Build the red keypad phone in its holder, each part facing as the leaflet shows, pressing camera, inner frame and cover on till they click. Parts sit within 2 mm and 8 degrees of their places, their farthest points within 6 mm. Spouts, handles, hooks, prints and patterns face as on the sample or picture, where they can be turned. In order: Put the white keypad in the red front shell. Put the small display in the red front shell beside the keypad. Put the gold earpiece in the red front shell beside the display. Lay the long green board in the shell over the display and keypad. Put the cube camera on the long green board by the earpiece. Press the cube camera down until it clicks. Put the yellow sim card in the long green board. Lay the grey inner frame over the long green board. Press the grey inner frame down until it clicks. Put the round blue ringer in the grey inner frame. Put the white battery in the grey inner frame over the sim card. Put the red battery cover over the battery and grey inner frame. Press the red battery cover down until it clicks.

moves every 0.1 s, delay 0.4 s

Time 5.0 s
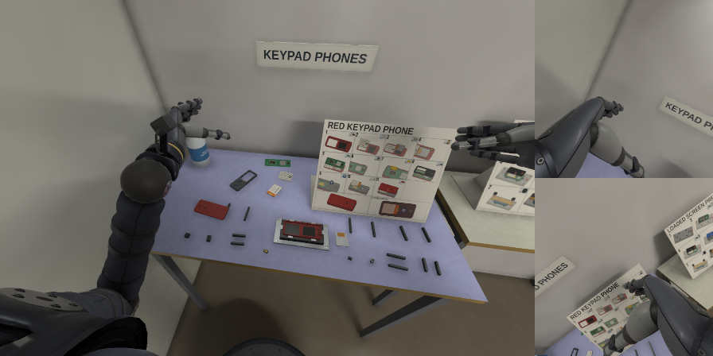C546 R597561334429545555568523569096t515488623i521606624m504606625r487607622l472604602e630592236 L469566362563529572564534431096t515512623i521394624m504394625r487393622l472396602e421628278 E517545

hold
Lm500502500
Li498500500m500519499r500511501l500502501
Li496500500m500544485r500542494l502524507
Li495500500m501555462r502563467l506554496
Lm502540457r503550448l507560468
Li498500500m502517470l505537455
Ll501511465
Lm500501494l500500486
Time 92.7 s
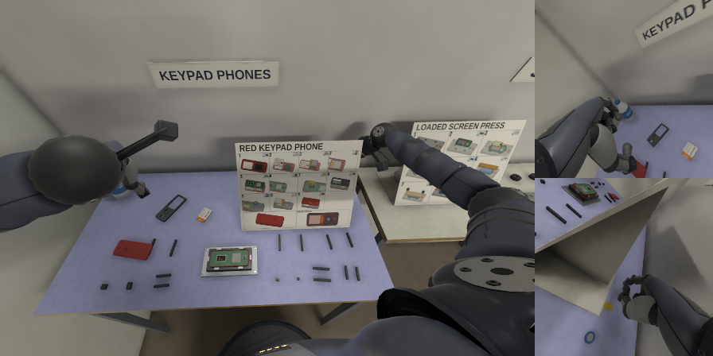C549 R562645377499600508400499507000t533574599i527609622m505540565r490538559l478537554e613586302 L435583321492597524565523428028t516483607i516423608m506456574r490460566l478461559e380559265 E481549

Rr500501502
hold
Rt500511501i500493502
Rt500516500i500488501
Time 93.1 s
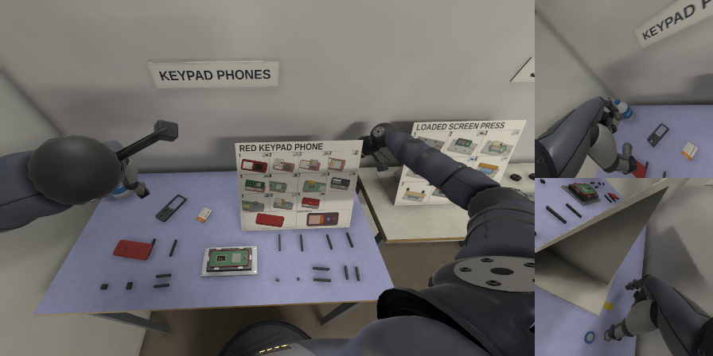C549 R562646377499600508400499507060t519499626i516606624m506542572r490539564l478538558e613586302 L435583321492597524565523428028t516483607i516423608m506456574r490460566l478461559e380559265 E481549

Rt500515498i500488501
R499500499499499500500t500511492i500492498
Rt500512484i500490489
R499501500499499500500t500509486i500488483
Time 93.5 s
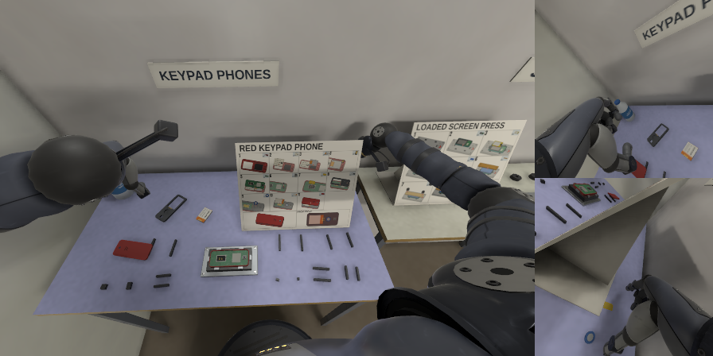C549 R562646377499600508400499507067t515491624i515603625m506543574r490540566l478539560e613586302 L435583321492597524565523428028t516483607i516423608m506456574r490460566l478461559e380559265 E481549

R499501499499499500500t501511490i501490485
R499501499498499500500t501511496i501491492
R499501499498498499500t501511499i501490498
R499501499498498499500t501509500i502488500
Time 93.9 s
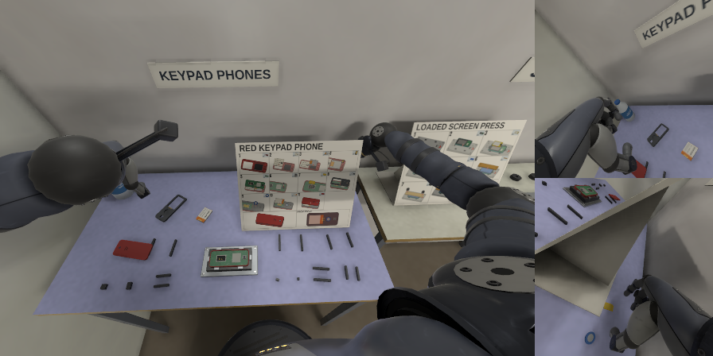C549 R562646376499600507400499506039t516511616i515586623m506543574r490540566l478539560e613586302 L435583321492597524565523428028t516483607i516423608m506456574r490460566l478461559e380559265 E481549

R499501498498498500500i501495500
R499501498498498500500i500495500
R499501499498498500500t499494499i500497499
R499502499497498500500t499496499i501493498m500500499r500500498l501500499
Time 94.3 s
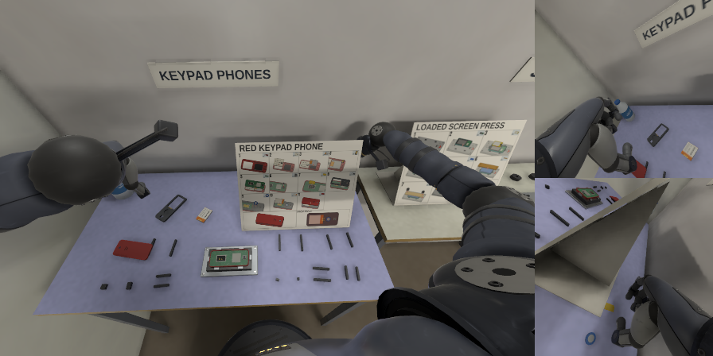C549 R562646376500600504400499504018t517524606i517572608m506543574r490540566l478539560e611587303 L435583321492597524565523428028t516483607i516423608m506456574r490460566l478461559e380559265 E481549

R498502498497498500500t500501500i500499500m500500501r500499500l501500500
R498501498497498499500t501503500r500500501
R499501499498498499500t501504500r500500501
R499501499498498500500t500502499i500497499m500500499r500501499l500500499
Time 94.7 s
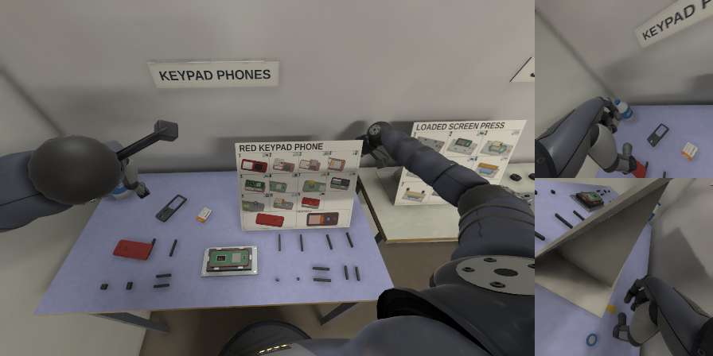C549 R561647375500600501400500501010t518529607i518564608m506543574r490540566l478539560e610587305 L435583321492597524565523428028t516483607i516423608m506456574r490460566l478461559e380559265 E481549

R499502498497498500500t500501500i500500499m500501500r500500499l500501500
R499501499498498500500i500501500l500500501
R498501499498498500500m500500501r500500501l500500501
R499501499498498500500
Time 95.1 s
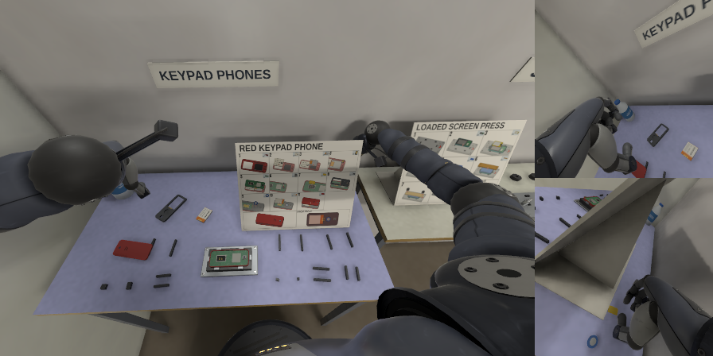C549 R561647375500600497400500498009t518529606i518563608m506543574r490540566l479539560e608588306 L435583321492597524565523428028t516483607i516423608m506456574r490460566l478461559e380559265 E481549

R499501499
R499501499498499500500
hold
R499500499499499500500
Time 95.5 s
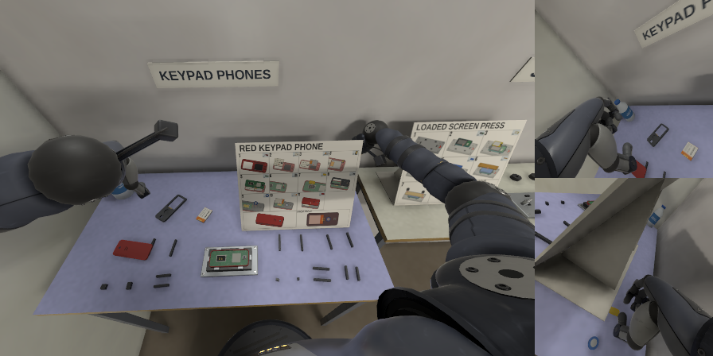C549 R560648374500600494400500495008t518530606i518564608m506544574r490540566l479539560e606589308 L435583321492597524565523428028t516483607i516423608m506456574r490460566l478461559e380559265 E481549

hold
hold
hold
hold
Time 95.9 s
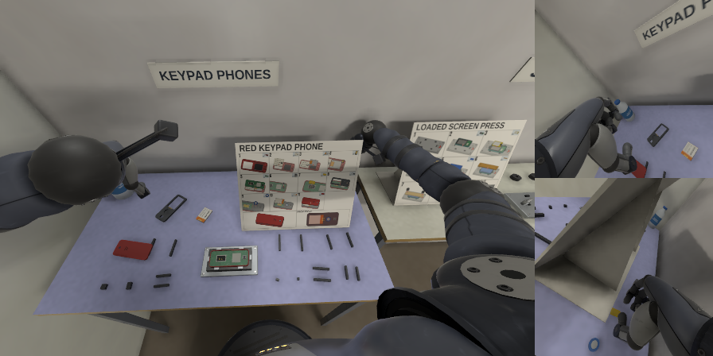C549 R560649373500600491400500493008t518530606i518564608m506543575r490540566l479539560e605589309 L435583321492597524565523428028t516483607i516423608m506456574r490460566l478461559e380559265 E481549

R500506500
R501512500
R501515500499499500500
R500515500
R499512500
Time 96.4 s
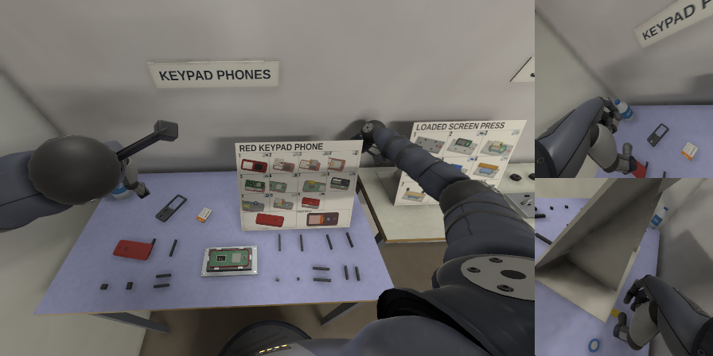C549 R560649373501600491400500492008t518530606i518564608m506543575r490540566l479539560e604589309 L435583321492597524565523428028t516483607i516423608m506456574r490460566l478461559e380559265 E481549

R500508500
hold
R500503499
hold
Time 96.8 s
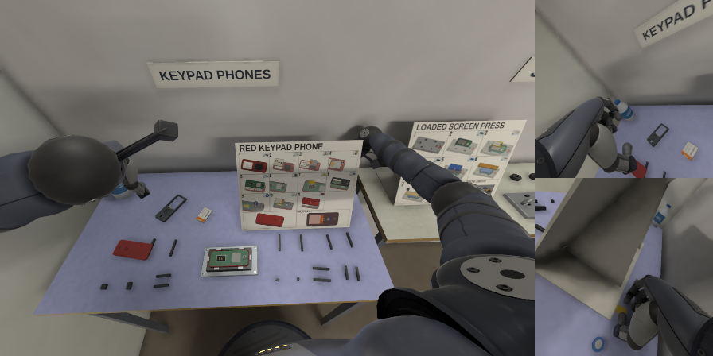C549 R560655373501599490400500491008t518530606i518564608m506543575r490540566l479539560e602591310 L435583321492597524565523428028t516483607i516423608m506456574r490460566l478461559e380559265 E481549

Rt499505501i500496501
hold
Rt500504500i500495500
Ri500496500
hold
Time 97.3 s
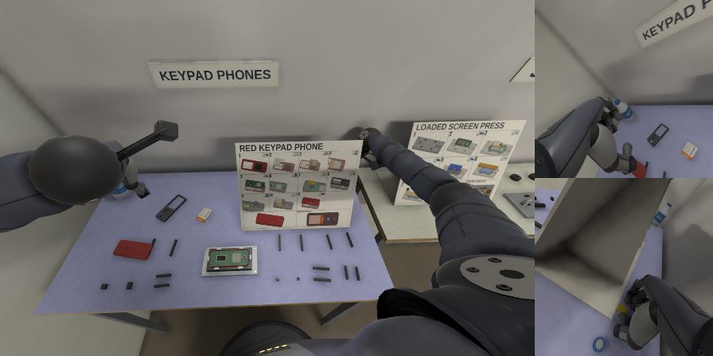C549 R560656374500600490400500491008t518530606i518564607m506543575r490540566l479539560e601592310 L435583321492597524565523428028t516483607i516423608m506456574r490460566l478461559e380559265 E481549

Rt500499499i500498499m500500499r500500499l500500499
Rt500500499i500498499m500500497r500500497l501500497
R502503500500500499500
Rt500502500i500497500m500500497r500500497l501500497
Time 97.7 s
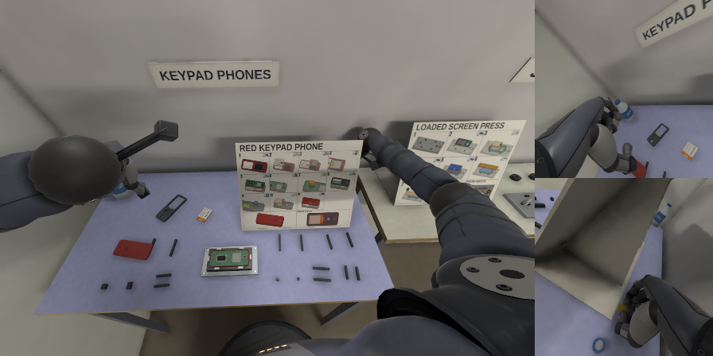C549 R560656374500600490400500491002t517534606i518560608m506543574r490540566l479539560e601592310 L435583321492597524565523428028t516483607i516423608m506456574r490460566l478461559e381559265 E481549

Rm500500497r500500497l500500497
Rm500500497r500500497
hold
Rt501503499m500500498r500501498l500501499
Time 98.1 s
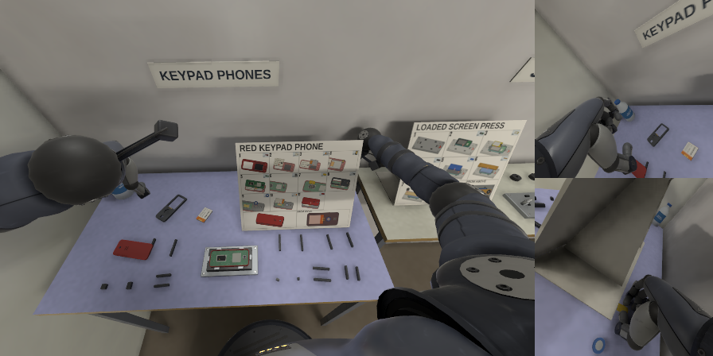C549 R560656374501600490400500491002t517534606i518559607m506543572r490540564l479539557e601592310 L435583321492597524566523428028t516483607i516423608m506456574r490460566l478461559e381559265 E481549

R501501499
R501499499m500501498l500501499
R501496500
R501492500
R501484501502500501500i501496498r500501499
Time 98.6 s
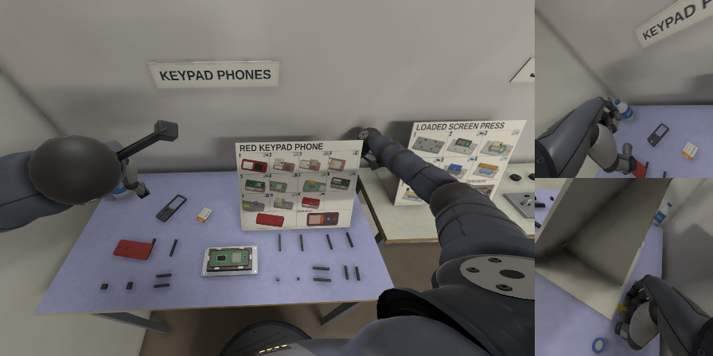C549 R560656374501600490400500491002t517534606i518559607m506543568r490540560l479540555e601592310 L435583321492597524565523428028t516483607i516423608m506456574r490460566l478461559e381559265 E481549

R502476502503500502500
R502466504505500503500
R503457506507501505500e517483494
R503449506508502504500e520477493
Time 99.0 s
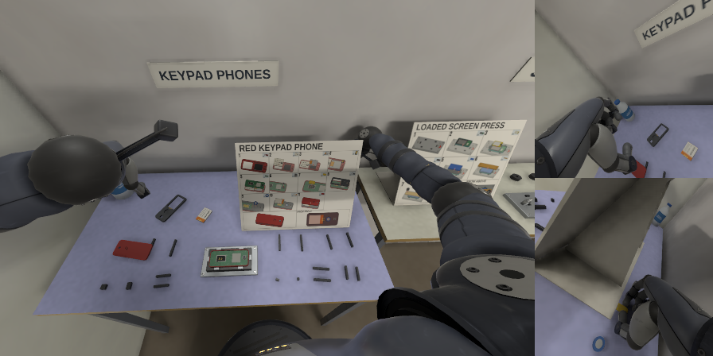C549 R560654373501600490400500491002t518534606i518559608m506544566r490541559l478541554e602591309 L435583321492597524565523428028t516483607i516423608m506456574r490460566l478461559e380559265 E481549

R501442504508503503500
R497439502508505502500
R494439499508507500500
R490441496508509498500
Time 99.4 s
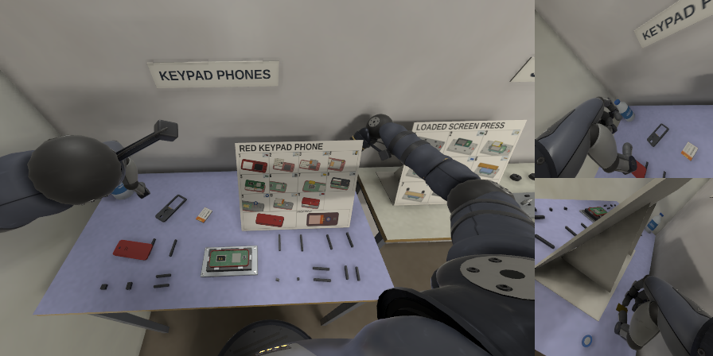C549 R561640375497600498400496492002t518534606i519558608m506544566r490542559l478541554e608586307 L435583321492597524565523428028t516483607i516423608m506456574r490460566l478461559e380559265 E481549

R484443493507510496500
R477446488505512495500
R471450483504515495500
R464459478503517495500
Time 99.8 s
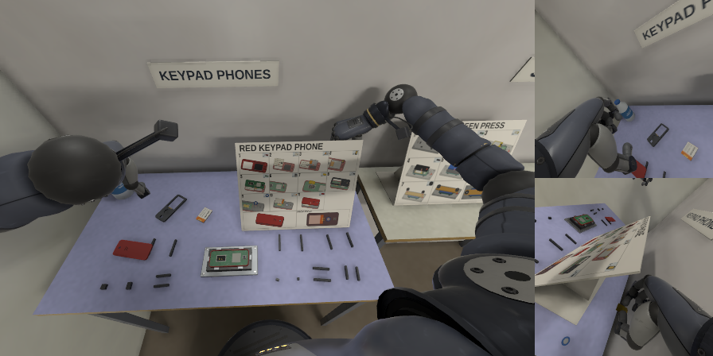C549 R560614377495599511400495498002t518534606i519558608m506544566r490542559l478541554e616576304 L435583321492597524565523428028t516483607i516423608m506456574r490460566l478461559e380559265 E481549

R458470474502517495500
R454481471501518496500
R452492468500518497500
R452502466498518499500
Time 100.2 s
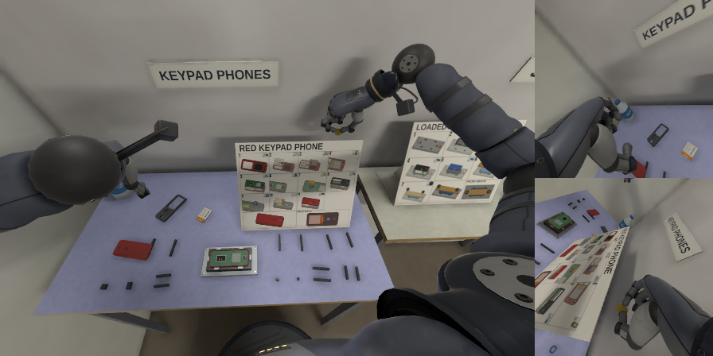C549 R551590372505598520401502517002t518534606i519558608m506544566r490542559l478541554e618569304 L435583321492597524565523428028t516483607i516423608m506456574r490460566l478461559e380559265 E481549

R453510466498517501500
R454517467498516501500
R456523467497516502500e461511522
R458528467497516503500
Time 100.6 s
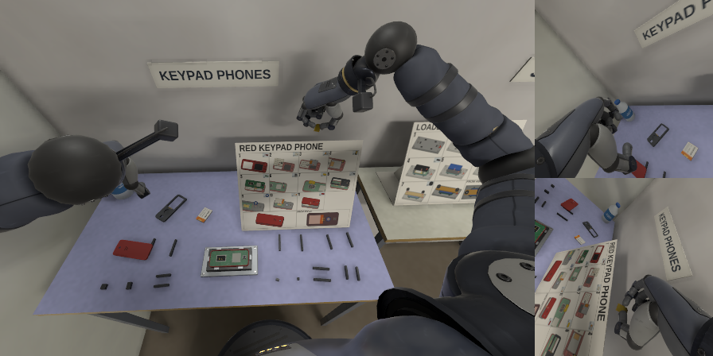C549 R532581360517597519410507542002t518534606i519558608m506544566r490542559l478541554e610569313 L435583321492597524565523428028t516483607i516423608m506456574r490460566l478461559e380559265 E481549

R460530468497515504500
R462533469497515505500e460521510
R464536469497515506500e464515507
R466538470497515506500e464519503
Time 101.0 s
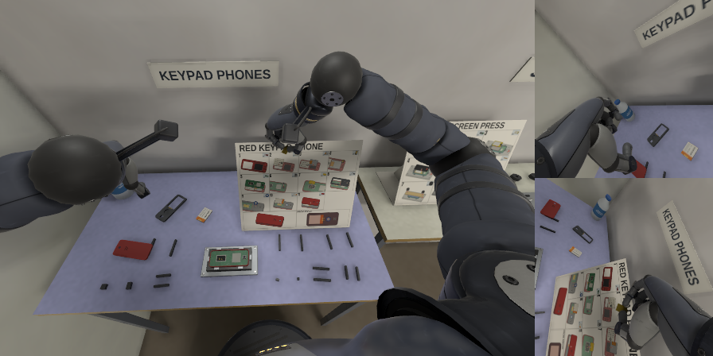C549 R512588345520597512422508563002t518534606i519558608m506544566r490542559l478541554e594573323 L435583321492597524565523428028t516483607i516423608m506456574r490460566l478461559e380559265 E481549

R468539470498516506500e464517502
R470541471498517507500e465520498
R472542472498517507500e466529492
R475543471499518507500e467536485
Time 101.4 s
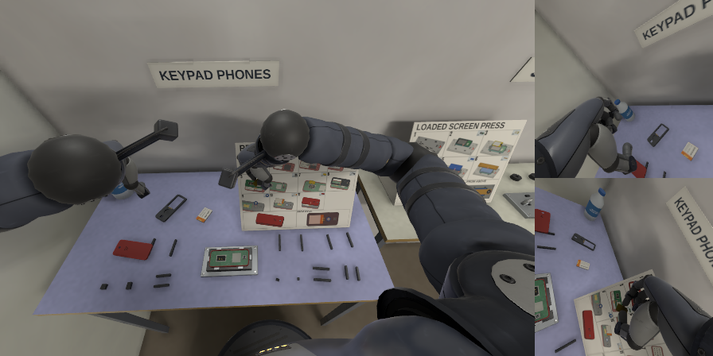C549 R495602331515599504438506578002t518534606i519558608m506544566r490542559l478541554e577581328 L435583321492597524566523428028t516483607i516423608m506456574r490460566l478461559e381559265 E481549

R479542472500520507500e470537480
R483539475500519507500e475534478
R487535478500518506500e481530478
R491530483501516505500e486524480
